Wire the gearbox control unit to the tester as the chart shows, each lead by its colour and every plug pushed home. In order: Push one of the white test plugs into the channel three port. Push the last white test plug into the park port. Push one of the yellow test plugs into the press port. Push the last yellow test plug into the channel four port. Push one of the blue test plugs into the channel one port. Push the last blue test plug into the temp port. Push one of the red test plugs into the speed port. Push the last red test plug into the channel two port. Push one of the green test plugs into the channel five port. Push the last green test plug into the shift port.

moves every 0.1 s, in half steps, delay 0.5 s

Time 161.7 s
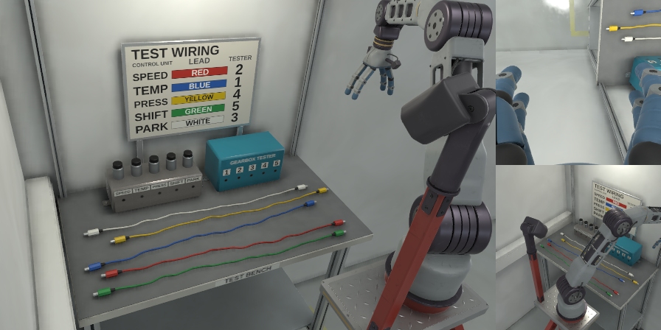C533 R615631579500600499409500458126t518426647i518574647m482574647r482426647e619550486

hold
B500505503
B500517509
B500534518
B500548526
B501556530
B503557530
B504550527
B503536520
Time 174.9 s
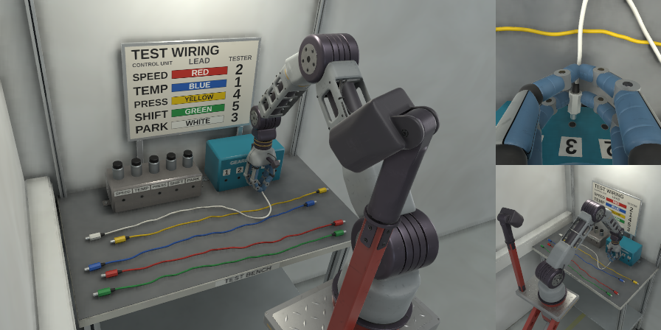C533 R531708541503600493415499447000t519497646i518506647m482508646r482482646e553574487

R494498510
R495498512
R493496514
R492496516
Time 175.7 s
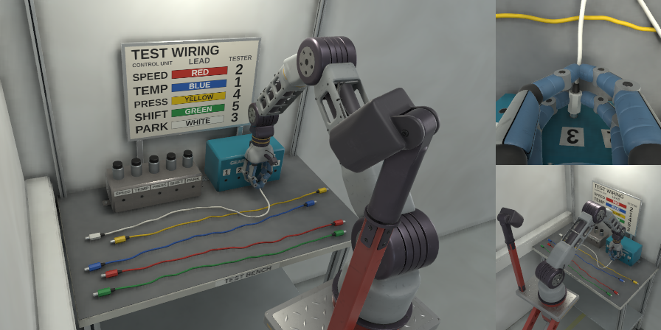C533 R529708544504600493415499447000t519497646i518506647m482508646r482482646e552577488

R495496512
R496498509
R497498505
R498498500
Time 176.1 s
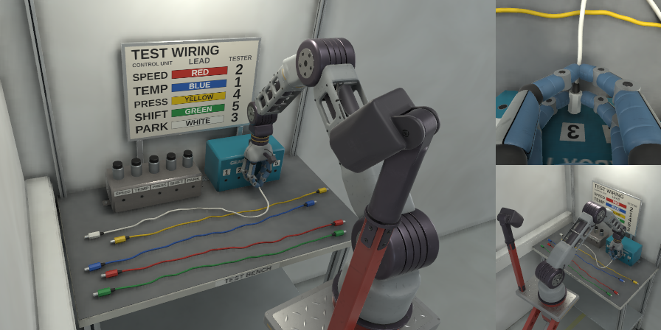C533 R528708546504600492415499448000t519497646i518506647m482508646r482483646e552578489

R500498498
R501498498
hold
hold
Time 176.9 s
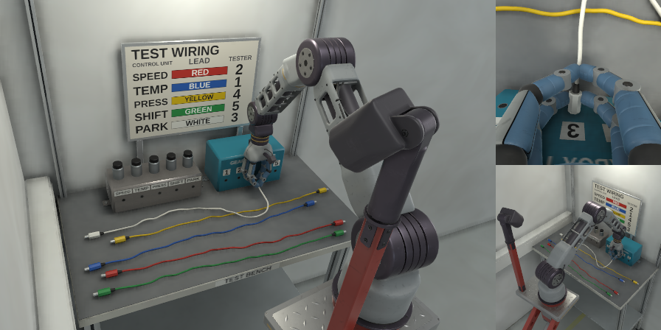C533 R528707546503600493415499447000t519497646i518506647m482508646r482482646e552577488

R505498503t499483502i500515501m500512501r500498501
R505500503t500482503i500517503m500511501r500497501
Rt500493501i500509502m500507501
Rt500499500i500502500m500502500r500499500
Rt500503500i500499500m500499500
hold
Ri500499500
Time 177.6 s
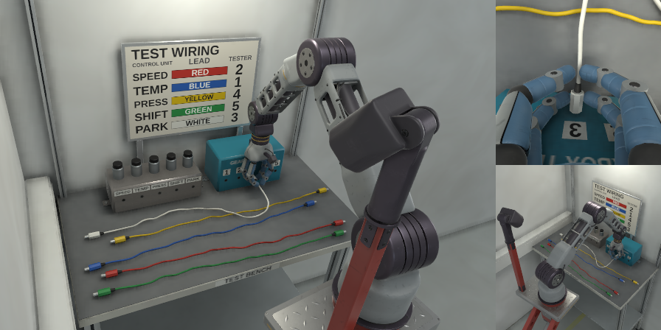C533 R529707546503600493415499447017t518483646i518516646m482517646r482482646e553577489

hold
hold
R505474488t500498500i500501500m500501500r500498500
R508452473
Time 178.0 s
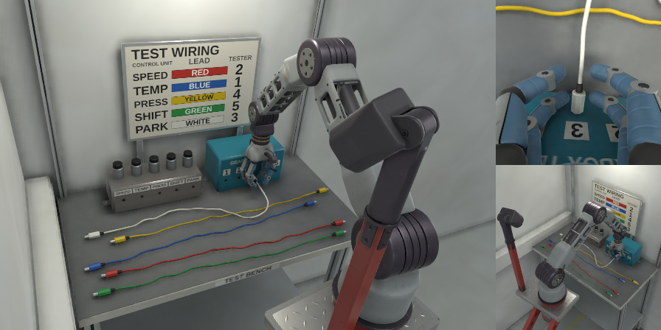C533 R529707546503600493415499447025t518480647i518521647m482521647r482480647e553577489

R498442443500494500500
R478458419500488498500m500501500
R437476411500476498500
R402494421500468500500
R378504431498458500500
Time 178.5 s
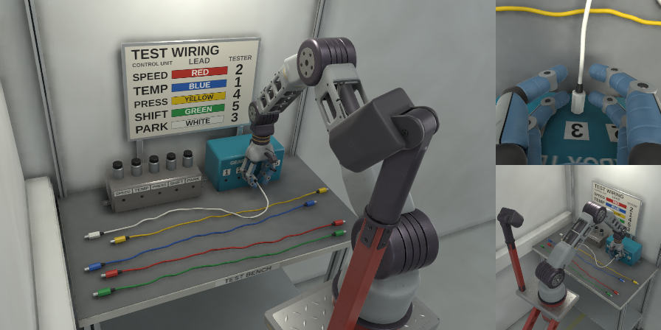C533 R530704545503600494415499447025t518480647i518520647m482520647r482480647e554573486

R374502438500452500500
R368504442500446500500
R370504441500442502500
R370504441499440502500
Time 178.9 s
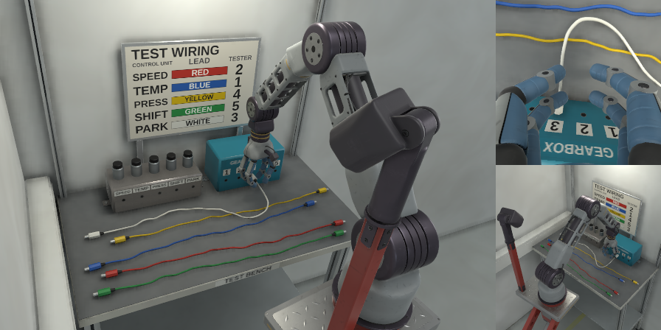C533 R522697530505600494422500438027t518478647i518521647m482521647r482478647e548565475

R370502441499438502500
R370504441500438502500
R370504441500438502500
R372504441500440502500
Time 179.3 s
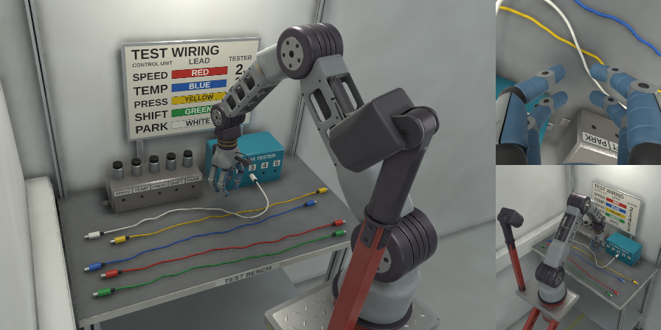C533 R500698519506600496443500418027t518478647i518521647m482521647r482478647e537567470

R370504441500444502500
R373502443500450502500
R377504444499456502500
R389502449499464502500
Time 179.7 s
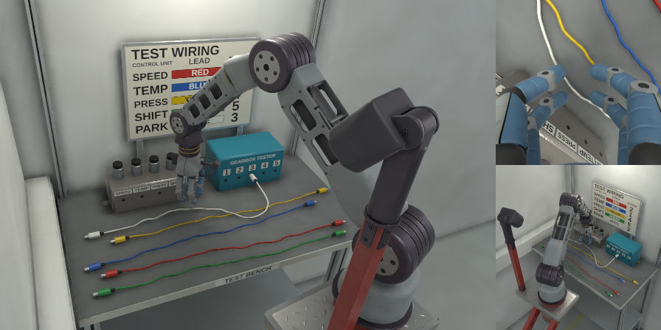C533 R471698505507600499487500401027t518478647i518521647m482521647r482478647e519573460

R400502453500474502500
R414504461500482500500
R426504467500490500500
R442502475
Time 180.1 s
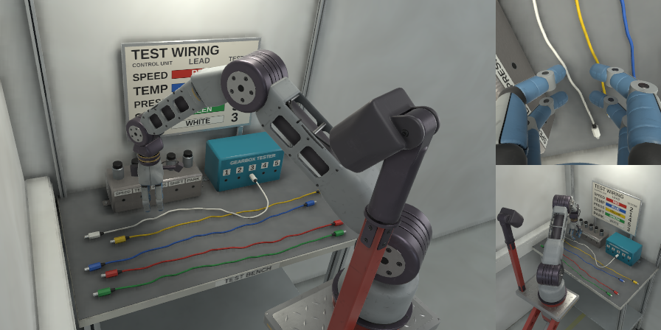C533 R445699494506600501525500403027t518478647i518521647m482521647r482478647e506583453

R456500480
R474500488
hold
R500500500
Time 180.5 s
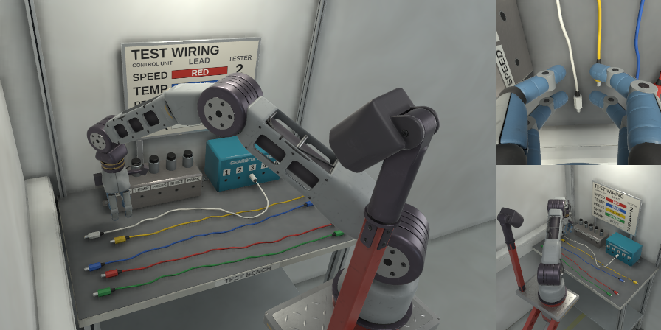C533 R426700485506600502542499409027t518478647i518521647m482521647r482478647e497595448

hold
hold
R499520502
R497542505500500502500
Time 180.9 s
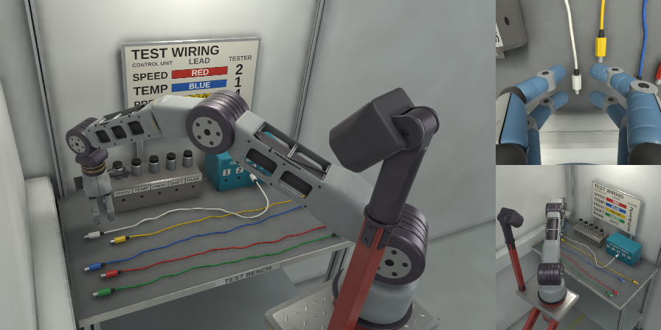C533 R418700481506600502542499409027t518478647i518521647m482521647r482478647e494600446

R497562505
R499562504
R499558502
R499548502t500503500i500498500m500498500r500502500
